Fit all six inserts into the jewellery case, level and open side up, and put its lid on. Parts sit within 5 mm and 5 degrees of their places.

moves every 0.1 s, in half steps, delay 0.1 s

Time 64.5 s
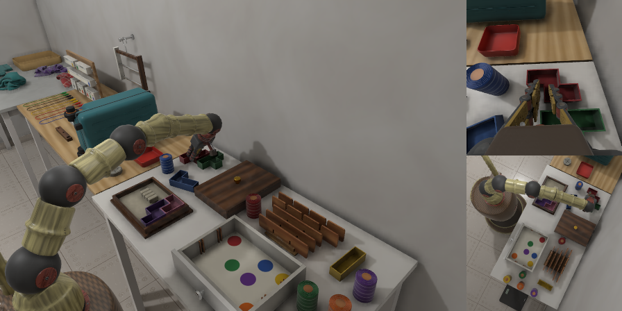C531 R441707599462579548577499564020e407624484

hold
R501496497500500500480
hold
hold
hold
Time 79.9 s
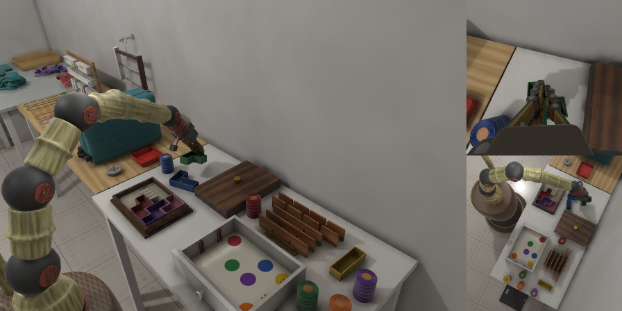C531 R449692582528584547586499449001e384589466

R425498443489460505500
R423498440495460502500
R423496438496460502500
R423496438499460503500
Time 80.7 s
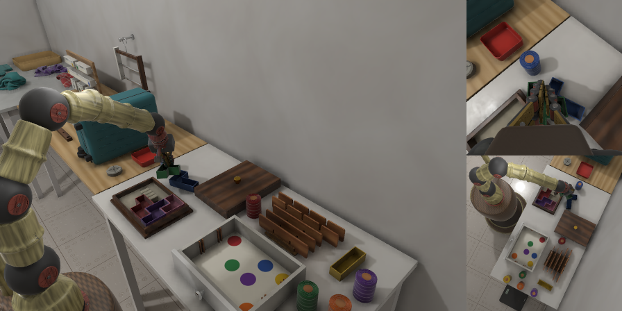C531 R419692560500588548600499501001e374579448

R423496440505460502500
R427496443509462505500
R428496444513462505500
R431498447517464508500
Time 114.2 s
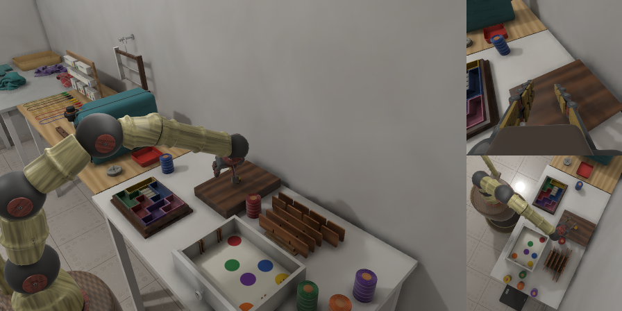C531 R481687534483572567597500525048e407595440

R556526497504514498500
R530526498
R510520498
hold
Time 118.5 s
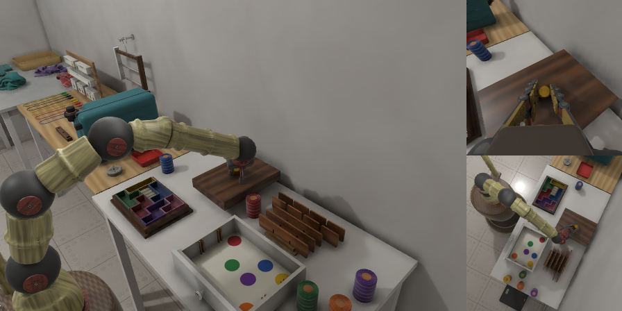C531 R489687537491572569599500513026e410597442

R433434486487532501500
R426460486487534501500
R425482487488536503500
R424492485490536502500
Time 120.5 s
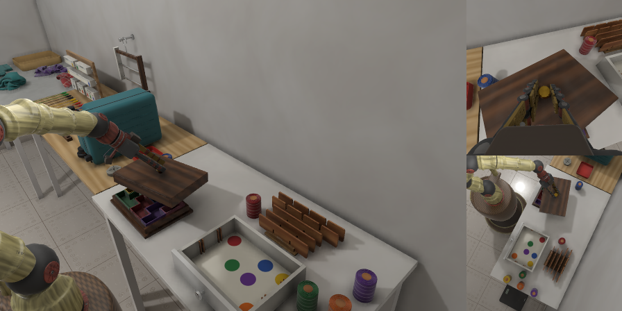C531 R416673525559577525541499409026e354576415

R436534484504532489500
R453550488503524492500
R472554490502514495500
R489548494501506497500
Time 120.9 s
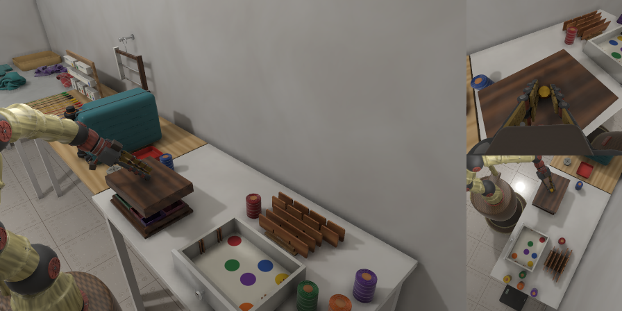C531 R404680523569571513519500402026e353579422

R496528495500502500500
R498510496e500512509
R498500496
hold
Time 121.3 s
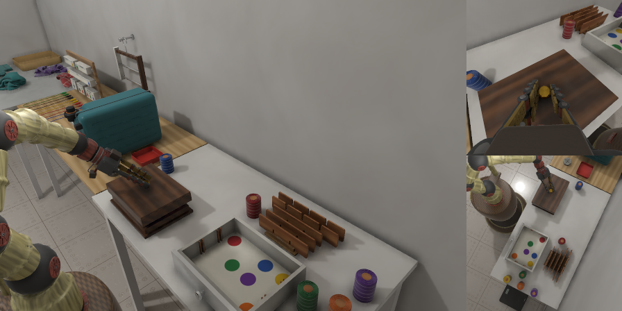C531 R402687522570571511516500401026e353583426

hold
hold
hold
R500496496
R502496495
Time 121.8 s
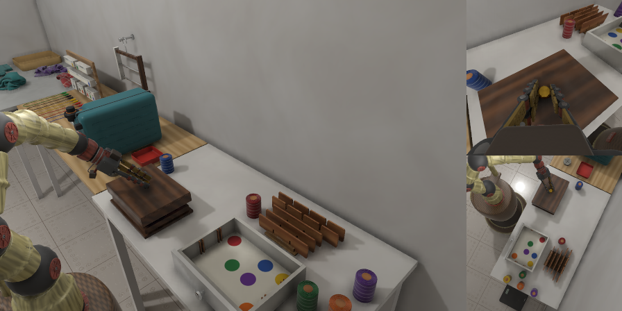C531 R402687522570571511516500401026e353582426

hold
hold
hold
R499496498
R497498497501500502500
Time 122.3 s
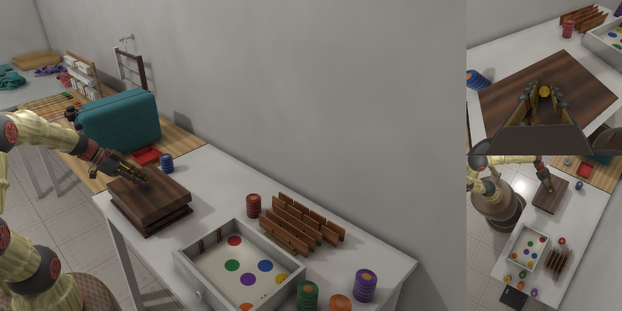C531 R402687522570571511516499401026e353582425

R497500497
R498502496
R498504496
R499508498
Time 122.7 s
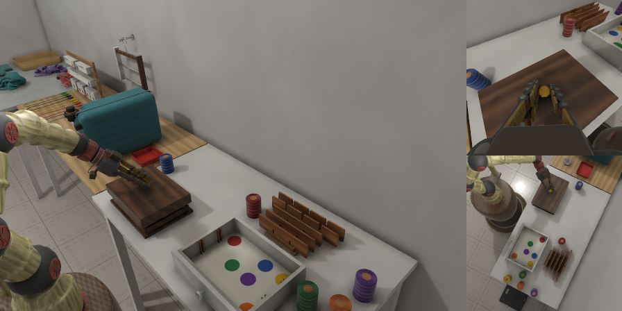C531 R402689522569571511516500401026e353583426

R499514498
R501518497
R500520496
R498520496
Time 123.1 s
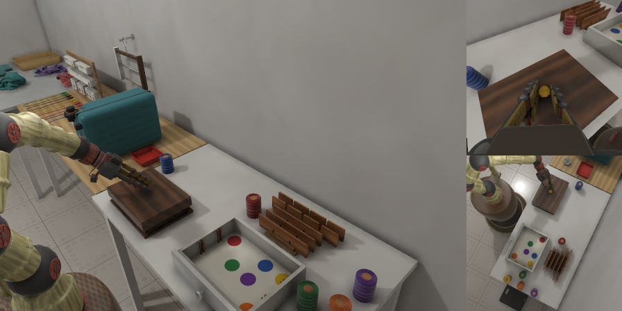C531 R402692522569571511516500401026e353584427

R498518496
R499514498
R501508497
R501504497
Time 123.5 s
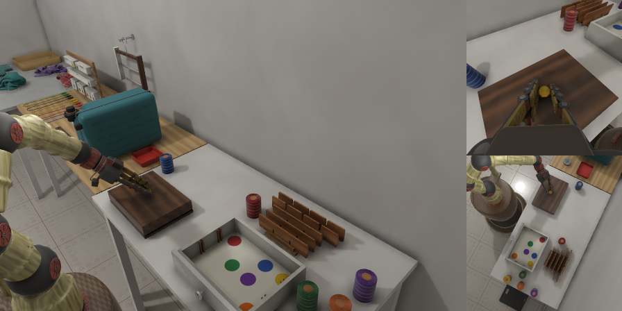C531 R402697522569571511516500401026e353585430

hold
R498498496
hold
hold
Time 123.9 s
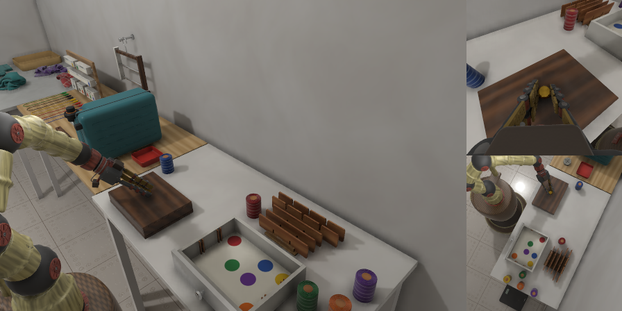C531 R402698522569571511516500401026e353585430

R499496498
R499498498500500500522
hold
hold
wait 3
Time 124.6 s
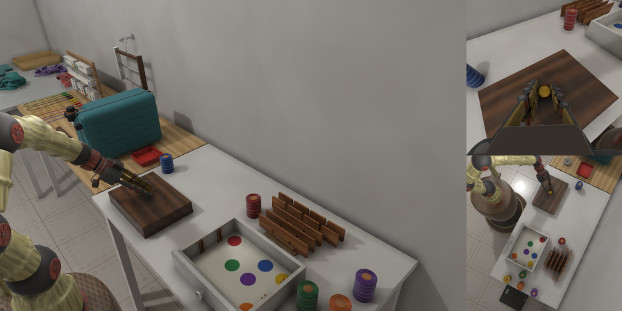C531 R402698522569571511516500401031e353585430

hold
hold
R501496497
hold
R496486495500500500537
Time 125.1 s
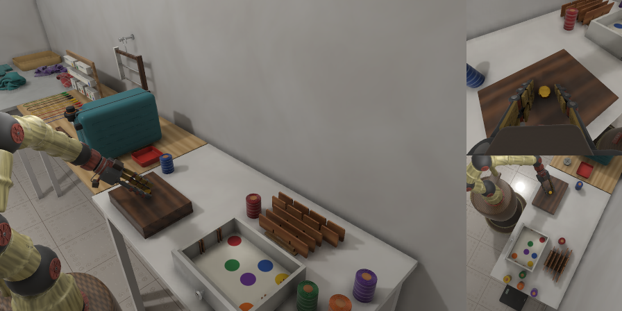C531 R402698522569571511516500401048e353585430

R484470494
R470446491
R459426492
R454416490
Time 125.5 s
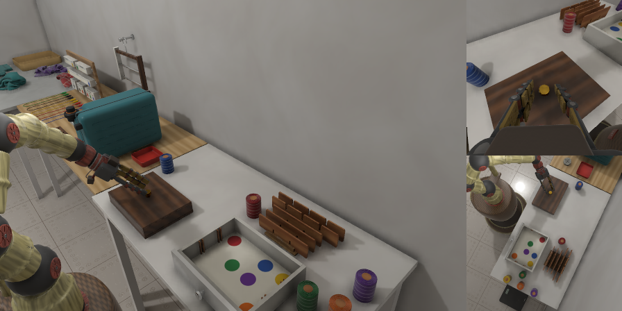C531 R397689521569571512516500401053e352583425

R452414490
R457422491
R466438491
R478458494
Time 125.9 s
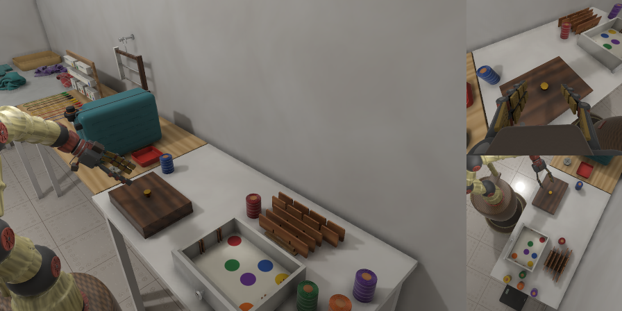C531 R389675519569571512517500401082e352580419

R489480496
hold
hold
hold
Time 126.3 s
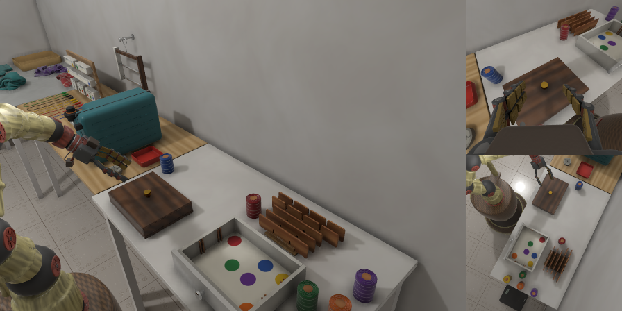C531 R387672519569571511516500401085e352579417

hold
hold
hold
R501496497
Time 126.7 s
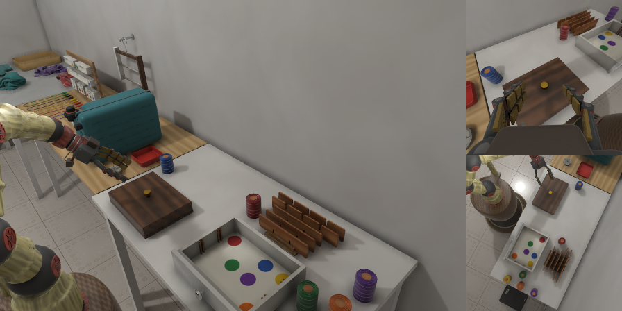C531 R387672519569571511516500401085e352579417

hold
hold
hold
hold
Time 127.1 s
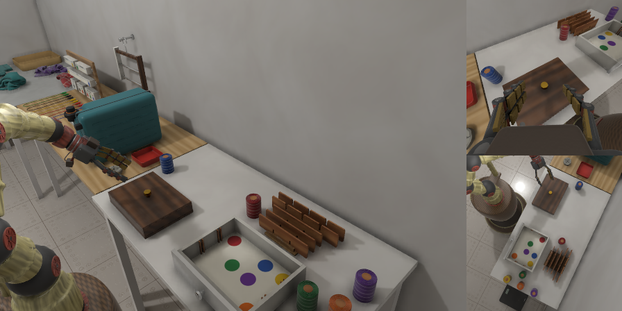C531 R387672519569571511516500401085e352579417

done
